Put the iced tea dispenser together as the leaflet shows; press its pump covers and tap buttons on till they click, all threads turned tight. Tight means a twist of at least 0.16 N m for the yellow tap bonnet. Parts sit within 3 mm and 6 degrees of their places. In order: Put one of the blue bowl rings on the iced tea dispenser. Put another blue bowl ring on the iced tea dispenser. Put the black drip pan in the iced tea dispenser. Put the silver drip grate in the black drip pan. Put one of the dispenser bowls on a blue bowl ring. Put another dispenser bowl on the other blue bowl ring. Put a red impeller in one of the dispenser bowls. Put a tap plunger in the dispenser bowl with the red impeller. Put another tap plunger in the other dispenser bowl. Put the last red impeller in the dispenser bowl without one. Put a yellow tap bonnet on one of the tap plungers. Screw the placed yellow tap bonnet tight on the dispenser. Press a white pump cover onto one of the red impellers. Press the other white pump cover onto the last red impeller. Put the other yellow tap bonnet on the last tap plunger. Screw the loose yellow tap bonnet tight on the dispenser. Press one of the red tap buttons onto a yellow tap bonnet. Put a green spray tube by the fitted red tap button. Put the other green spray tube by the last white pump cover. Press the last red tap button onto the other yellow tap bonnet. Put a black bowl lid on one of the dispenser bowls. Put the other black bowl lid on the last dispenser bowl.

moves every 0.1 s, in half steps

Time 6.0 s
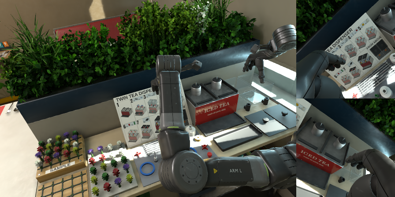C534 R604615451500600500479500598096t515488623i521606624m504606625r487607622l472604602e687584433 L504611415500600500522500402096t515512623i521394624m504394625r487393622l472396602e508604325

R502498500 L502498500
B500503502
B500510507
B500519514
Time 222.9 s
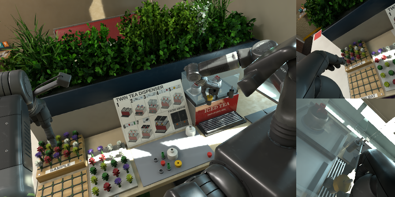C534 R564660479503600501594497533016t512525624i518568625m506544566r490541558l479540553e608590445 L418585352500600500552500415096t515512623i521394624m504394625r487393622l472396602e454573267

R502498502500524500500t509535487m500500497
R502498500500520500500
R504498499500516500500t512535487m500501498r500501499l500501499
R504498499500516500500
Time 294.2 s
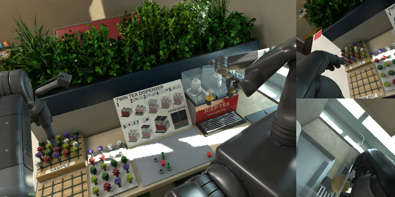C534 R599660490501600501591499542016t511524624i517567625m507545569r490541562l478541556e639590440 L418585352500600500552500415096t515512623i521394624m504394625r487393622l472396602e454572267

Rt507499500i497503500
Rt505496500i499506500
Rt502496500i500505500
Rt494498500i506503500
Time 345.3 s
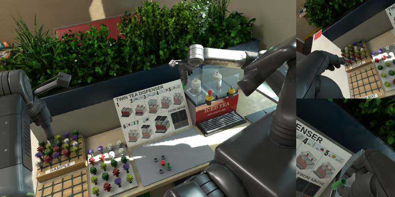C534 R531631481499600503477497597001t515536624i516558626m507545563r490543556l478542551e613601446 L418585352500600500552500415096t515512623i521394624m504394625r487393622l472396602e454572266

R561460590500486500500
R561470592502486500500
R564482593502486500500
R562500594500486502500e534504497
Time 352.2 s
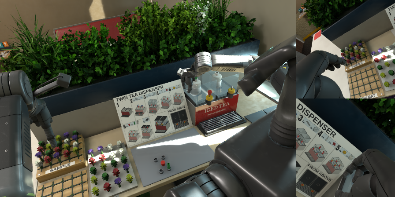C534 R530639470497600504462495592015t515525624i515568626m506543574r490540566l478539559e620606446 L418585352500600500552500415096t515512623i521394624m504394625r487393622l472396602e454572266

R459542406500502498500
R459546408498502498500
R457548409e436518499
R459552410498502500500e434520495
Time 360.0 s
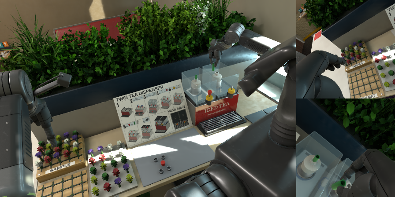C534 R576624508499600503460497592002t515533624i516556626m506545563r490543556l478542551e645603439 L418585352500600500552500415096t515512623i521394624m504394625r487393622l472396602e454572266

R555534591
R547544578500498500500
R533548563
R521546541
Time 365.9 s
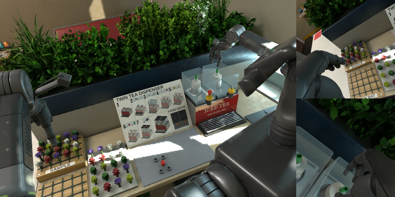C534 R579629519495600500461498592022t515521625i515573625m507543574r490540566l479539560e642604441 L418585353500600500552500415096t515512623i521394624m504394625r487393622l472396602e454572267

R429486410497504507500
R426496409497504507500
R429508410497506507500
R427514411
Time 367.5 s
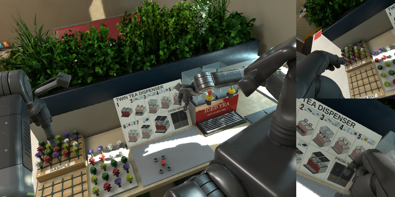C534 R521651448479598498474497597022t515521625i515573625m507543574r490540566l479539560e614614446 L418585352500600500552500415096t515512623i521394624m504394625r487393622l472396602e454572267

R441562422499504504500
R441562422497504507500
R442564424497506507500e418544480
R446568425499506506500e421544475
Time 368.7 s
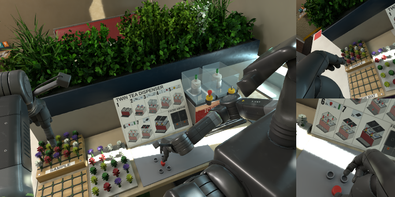C534 R492695411470595497483498599022t515521625i515573625m507543574r490540566l479539560e577643430 L418585352500600500552500415096t515512623i521394624m504394625r487393622l472396602e454572267

R500522500
hold
hold
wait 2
R502498502
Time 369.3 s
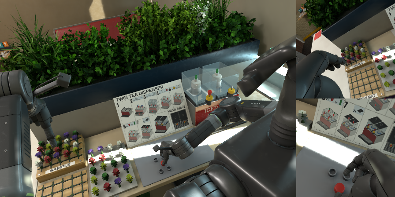C534 R492698411469595498484497599022t515521625i515573625m507543574r490540566l479539560e577644429 L418585352500600500552500415096t515512623i521394624m504394625r487393622l472396602e454572267

R505498503
hold
hold
hold
R502514500
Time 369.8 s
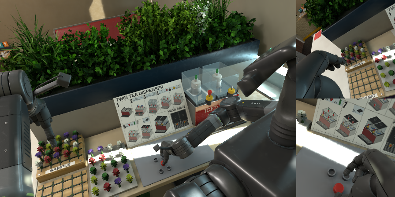C534 R492698411469595498484497599022t515521625i515573625m507543574r490540566l479539560e578644429 L418585352500600500552500415096t515512623i521394624m504394625r487393622l472396602e454572267

R504530501
R504538501
R504534501
R502520500e497506496
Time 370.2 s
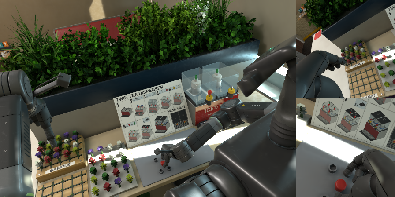C534 R492704411469595498484497599022t515521625i515573625m507543574r490540566l479539560e578647427 L418585352500600500552500415096t515512623i521394624m504394625r487393622l472396602e454572267

hold
hold
Rt500504500i500498500
Rt500507500i500496500
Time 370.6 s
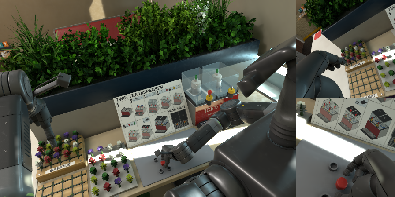C534 R492706411469595498484497599020t515522625i515572625m507543574r490540566l479539560e578647428 L418585352500600500552500415096t515512623i521394624m504394625r487393622l472396602e454572267

hold
Rt500505500i500496500
Rt500505500i500496500
Rt500505500i500496500
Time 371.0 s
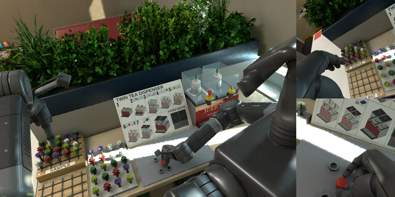C534 R492706411469595498484497599011t515529625i515568625m507543574r490540566l479539560e578647428 L418585352500600500552500415096t515512623i521394624m504394625r487393622l472396602e454572267

Rt500504500i500496500
Rt500505500i500496500
Rt500503499i500498499
Rt501509497i501492498m500500499r500500498l500501498
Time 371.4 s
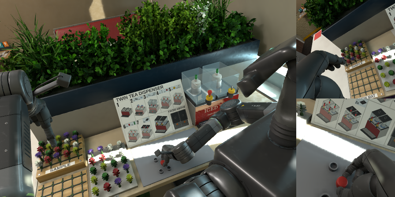C534 R492706411469595498484497599007t515532625i515566625m507543574r490540566l479539560e578647428 L418585352500600500552500415096t515512623i521394624m504394625r487393622l472396602e454572267

Rt501515495i502486496m500500497r500500497l501500497
Rt501516494i502484495
Rt501516495i502483495m500500497r500500497l501500497
Rm500500497r500500497
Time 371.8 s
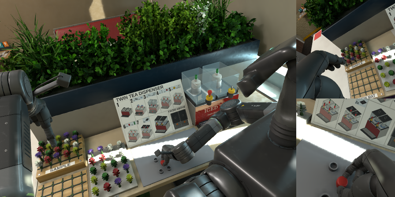C534 R492706411469595498484497599005t515533624i515565625m507543571r490540563l479539557e578647428 L418585352500600500552500415096t515512623i521394624m504394625r487393622l472396602e454572267

Rm500500497l500500498
Rm500500497r500500497l500500498
hold
Rm500500497r500501497l500501498
hold
Rm500500497r500501498l500501498
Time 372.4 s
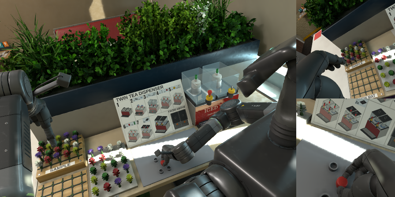C534 R492706411469595498484497599006t515533624i515564625m507543566r490540559l479540553e578647428 L418585352500600500552500415096t515512623i521394624m504394625r487393622l472396602e454572267

R502490502
R505472503500502500500m500501498r499501499l500501499
R515450511500510500500
R531432520500518500500e510476518
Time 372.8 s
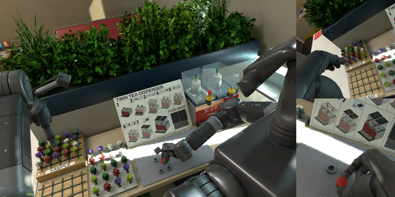C534 R493701412469595498486497599006t515533624i515564625m507544563r490541557l478541551e578646429 L418585352500600500552500415096t515512623i521394624m504394625r487393622l472396602e454572267

R547424531500524500500m500501499r500501499l500501499e520470527
R561422541500528500500e531470531
R571426549500530500500e539474529
R576428552500530500500e545474530
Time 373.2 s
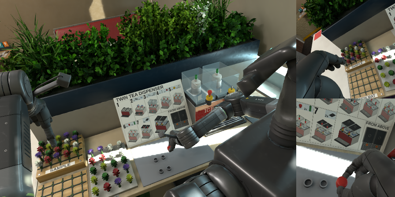C534 R502688418469595503502497600006t515533624i515564625m507545562r490542556l478542551e585640434 L418585352500600500552500415096t515512623i521394624m504394625r487393622l472396602e454572267

R576432554500530500500e546476527
R579436555500530500500e548472527
R579438555500530500500e547448531
R581440557500530500500e548424533
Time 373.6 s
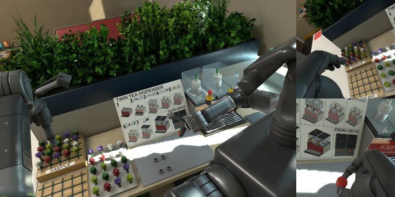C534 R519673430470595510524498597006t515533624i515564625m507545562r490542556l478542551e595634440 L418585352500600500552500415096t515512623i521394624m504394625r487393622l472396602e454572267

R581440559500532498500e552404534
R581444559500532498500e555402528
R581446559500530498500e564398522
R584448561500530500500e566398511
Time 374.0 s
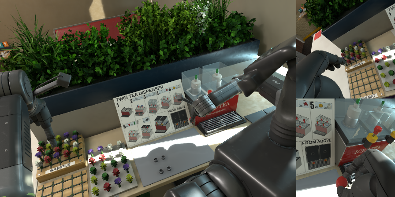C534 R536662442473595516545497590006t515533624i515564625m507545562r490542556l478542551e607615446 L418585352500600500552500415096t515512623i521394624m504394625r487393622l472396602e454572267

R584448561500530500500e568404503
R586450560500530500500e573418495 Le500500500
R586454562500530498500e573436489
R586456564500530498500e575462487
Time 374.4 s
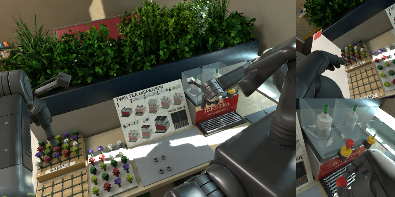C534 R553652454477595522562497578006t515533624i515564625m507545562r490542556l478542551e622598445 L418585352500600500552500415096t515512623i521394624m504394625r487393622l472396602e454572267

R585460564500530500500e573484485
R585460566500530500500e572490483
R587464566500532500500e563490481
R587468566500530500500
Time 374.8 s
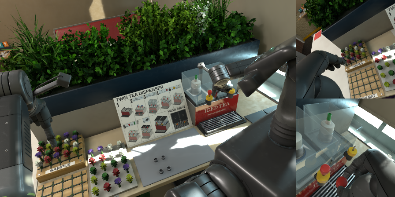C534 R567645465481595525575498566006t515533624i515564625m507545562r490542556l478542551e636595442 L418585352500600500552500415096t515512623i521394624m504394625r487393622l472396602e454572267

R587472568500530500500
R588478572500530498500
R583488569500530498500
R579496568502528500500e534500485
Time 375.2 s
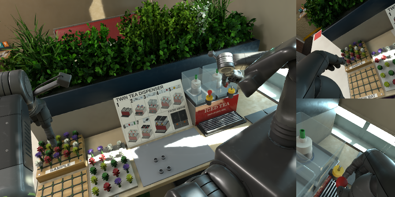C534 R587640481488595528588498547006t515533624i515564625m507545562r490542556l478542551e646596438 L418585352500600500552500415096t515512623i521394624m504394625r487393622l472396602e454572267

R565508558502524500500
R548516545502518500500
R528524527500512500500
R513526514
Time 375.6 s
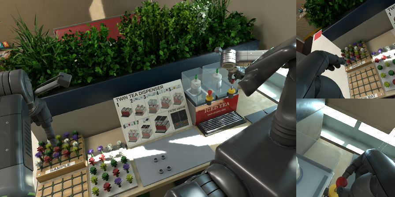C534 R597643490491595530594498534006t515533624i515564625m507545562r490542556l478542551e649597437 L418585352500600500552500415096t515512623i521394624m504394625r487393622l472396602e454572266

R503520504
R500510500
hold
hold
hold
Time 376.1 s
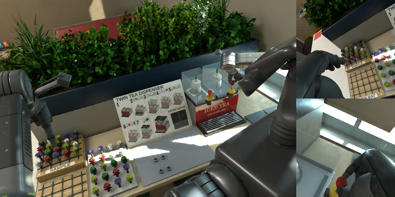C534 R598646490492595530594498534006t515533624i515564625m507545562r490542556l478542551e649598437 L418585352500600500552500415096t515512623i521394624m504394625r487393622l472396602e454572266

hold
R500500500
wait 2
R500500498500502500500
R500500498500502498500
R500502498
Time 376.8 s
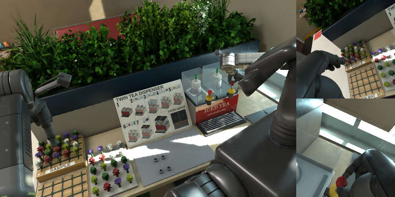C534 R598646490493595530594497533006t515533624i515564625m507545562r490542556l478542551e649598437 L418585352500600500552500415096t515512623i521394624m504394625r487393622l472396602e454572266

R500506498
R500508498
R500508500
R502508502
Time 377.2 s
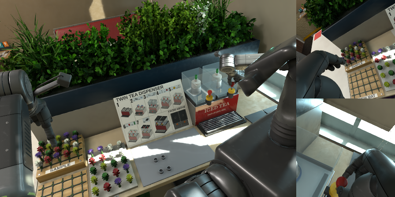C534 R597648490493595530594497533006t515533624i515564625m507545562r490542556l478542551e649599437 L418585352500600500552500415096t515512623i521394624m504394625r487393622l472396602e454572266

R502508502
R502508500
R500510500
R500508500
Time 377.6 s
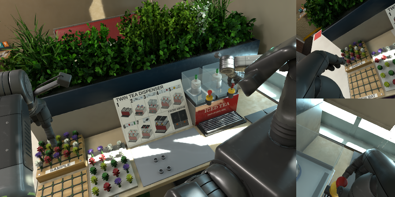C534 R598650490493595530594497533006t515533624i515564625m507545562r490542556l478542551e649599438 L418585352500600500552500415096t515512623i521394624m504394625r487393622l472396602e454572266

hold
R500500500
hold
Rt500516495r500501500
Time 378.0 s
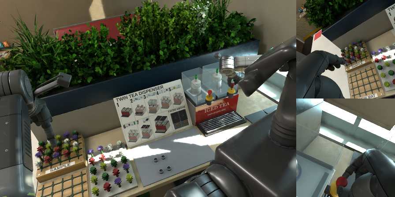C534 R597650490493595530594497533006t515533624i515564625m507545562r490542556l478542551e648599438 L418585352500600500552500415096t515512623i521394624m504394625r487393622l472396602e454572266

hold
hold
hold
R502504502
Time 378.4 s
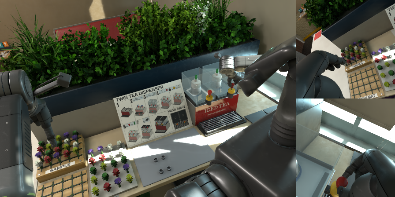C534 R597650490493595530594497533006t514533624i515564625m507545562r490543556l478542551e648599438 L418585352500600500552500415096t515512623i521394624m504394625r487393622l472396602e454572266

R501508504t502525490i504475490m500500501l500500501
R501512506t504532485i506468485
R501516506
R501520506t504533485i507467484
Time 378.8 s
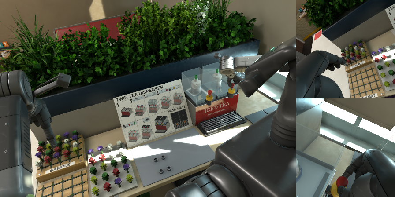C534 R597651490493595531594497533005t514534624i516564625m507545563r490543556l478542551e648600438 L418585352500600500552500415096t515512623i521394624m504394625r487393622l472396602e454572266

R502524508l501500500
R500526510t504532485
R500530512t505533484i506468485
hold
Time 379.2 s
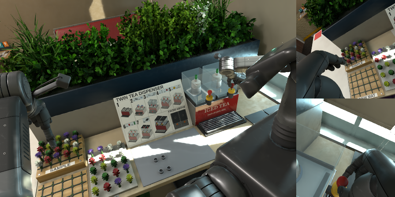C534 R597651490493595531594497533005t514534624i515564625m507545563r490543556l478542551e648600438 L418585351500600500552500415096t515512623i521394624m504394625r487393622l472396602e454572267

hold
hold
R504520507
R507510503
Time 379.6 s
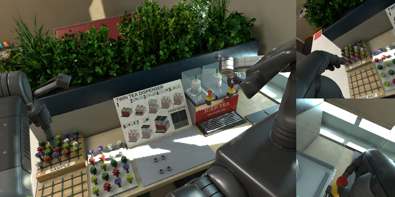C534 R597651490493595531594497533005t514534623i516564625m507545563r490543556l478542551e648600438 L418585351500600500552500415096t515512623i521394624m504394625r487393622l472396602e454571267

R508502500
R508498498
R506498499
R504498499
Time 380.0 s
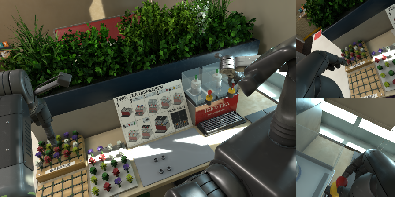C534 R598650490493595530594497533005t514534624i516564625m507545563r490543556l478542551e649600437 L418585353500600500552500415096t515512623i521394624m504394625r487393622l472396602e454572267

hold
hold
hold
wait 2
R504500499
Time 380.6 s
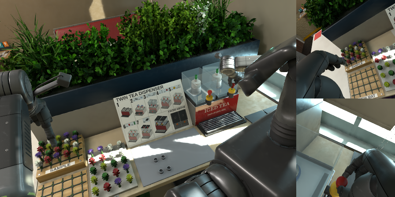C534 R598650490493595530594497533005t514534624i516564625m507545563r490543556l478542551e649600437 L418585352500600500552500415096t515512623i521394624m504394625r487393622l472396602e454572266

hold
hold
hold
Rt502518494i502483494
Rt500499500i500499500
